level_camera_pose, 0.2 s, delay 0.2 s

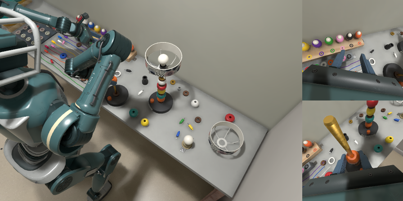R -190 873 661, 67 70 22, 32 -1 -95, 39. L -282 866 925, 65 71 28, 39 0 -92, 47. Base. Camera 1026, 0 85 53, 100 1 0
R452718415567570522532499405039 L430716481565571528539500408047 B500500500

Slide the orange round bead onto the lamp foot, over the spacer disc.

R452738415567571522532499405033
